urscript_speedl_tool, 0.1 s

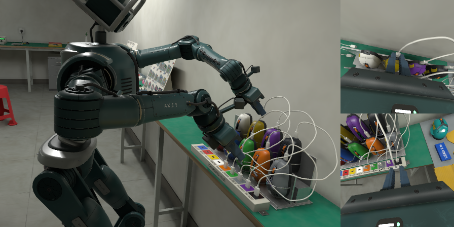R 211 334 774, 65 72 24, 35 0 -94, 15. L 352 287 1069, 67 71 24, 34 0 -94, 11. Base. Camera 1307, 2 28 96, 100 -7 0

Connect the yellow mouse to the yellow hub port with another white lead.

speedl(in_tool([0.000, 0.000, 0.000, 0.00, 0.00, 0.00]), a=5) # right
rq_move(255) # right
speedl(in_tool([-0.007, 0.000, 0.008, 0.06, 0.00, -0.06]), a=5) # left
rq_move(255) # left
set_base([0.000, 0.000, 0.00])
